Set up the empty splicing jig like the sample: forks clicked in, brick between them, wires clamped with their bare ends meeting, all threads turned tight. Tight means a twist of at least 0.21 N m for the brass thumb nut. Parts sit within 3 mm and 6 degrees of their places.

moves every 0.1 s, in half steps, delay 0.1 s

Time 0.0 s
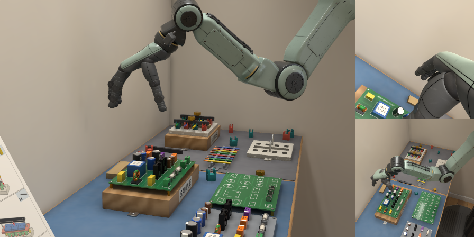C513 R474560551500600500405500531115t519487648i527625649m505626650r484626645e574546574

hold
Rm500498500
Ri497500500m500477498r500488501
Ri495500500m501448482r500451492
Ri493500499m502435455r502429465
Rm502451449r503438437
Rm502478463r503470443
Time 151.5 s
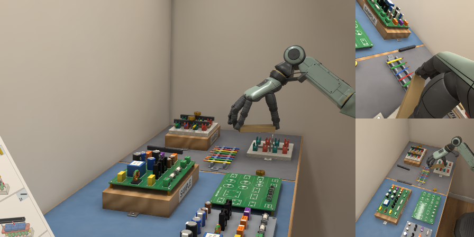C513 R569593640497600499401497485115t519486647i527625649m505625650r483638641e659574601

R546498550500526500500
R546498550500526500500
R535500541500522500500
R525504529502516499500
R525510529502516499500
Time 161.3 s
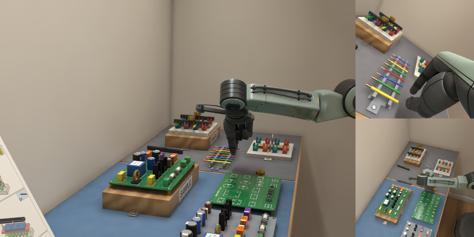C513 R546605607506597524534476591001t520542648i521571650m508552590r486548579e622556571

R503512500
hold
hold
hold
R492518507
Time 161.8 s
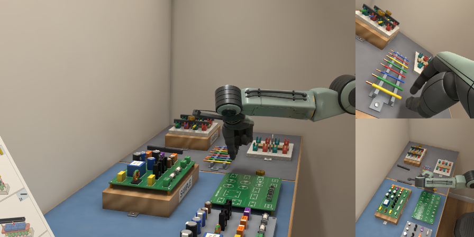C513 R546608607507597523539476589001t520542648i521571650m508552590r486548579e620554571

R488534513
R486538515
R488534513
R492520507
R498506501
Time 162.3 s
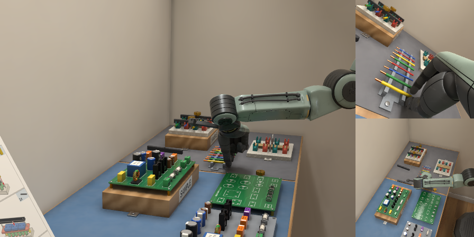C513 R543615610507597523539476589001t520542648i521571650m508552590r486548579e616550572

hold
hold
Rt500500501i500499500
Rt500504500i500496500
hold
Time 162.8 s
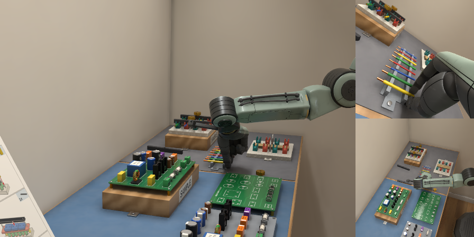C513 R543616610507597523538476589000t519543649i521570650m508552590r486548579e615550572

Rt500505500i500495500
Rt500502499i500497499
Rt501507498i501492497m500500498r500500498
Rt502512496i502488495m500499496r500500496
Rt502513495i502487495
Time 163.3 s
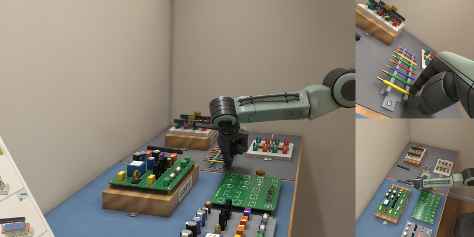C513 R543616610507597523538476589000t519545648i522567650m508552588r486548578e615550572

Rt502514495m500500496r500500496
Rm500500496r500500497
Rt502513496m500500496r500500497
Rm500500496r500501497
hold
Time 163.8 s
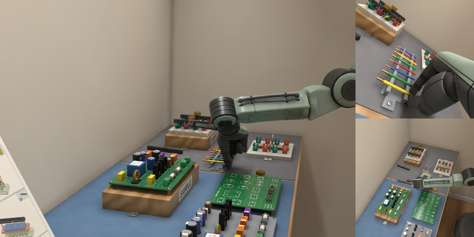C513 R543616610507597523538476589000t519546648i522566650m508552582r486549572e615550572

R500498500m500500496r500501497
R500490500
R500478500500498500500m500500497r500501497
R503466503500490500500
R507458508500482500500m500501498r500501498
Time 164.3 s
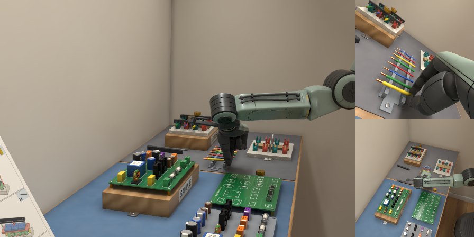C513 R543612610506597523535476590000t519546648i522566650m508552577r486550568e618553573

R512458514500480500500
R519462525500478500500
R527468535500476500500
R531476539500474500500
R533486541500476500500
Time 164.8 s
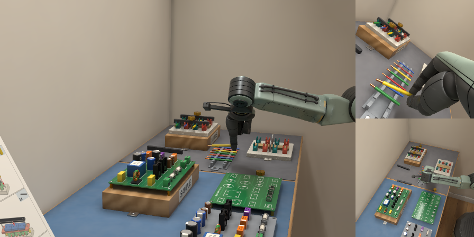C513 R548602617500597523514477596000t519546648i522566650m508553576r486551567e633565576

R533494541500478500500
R530498538500480500500
R534502542500476500500
R542502554500470500500
R551500565497466500500
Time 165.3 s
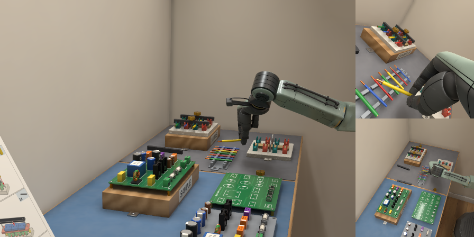C513 R558601630495598521491478597000t519546648i522566650m508553576r486551567e651574580

R552500566497464500500
R553500568500462500500
R552500566500462500500
R552500566500464500500
R551500567500464500500
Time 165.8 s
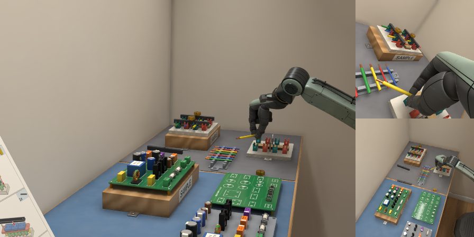C513 R572601648489598516457481588000t519546648i522566650m508553576r486551567e671579584

R551500567500462500500
R553500568500462500500
R552500566500464500500
R549500566499464498500
R544500560499466498500
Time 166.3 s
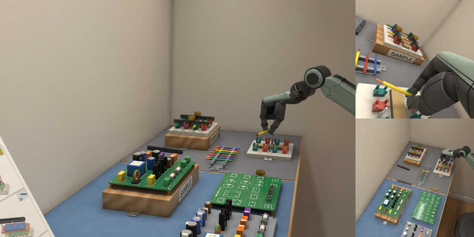C513 R586601666485598511429482568000t519546648i522566650m508553576r486551567e678580588

R538500549500472500500
R531502539500478500500
R526502533500482500500
R522512529500482497500
R519526528500480497500
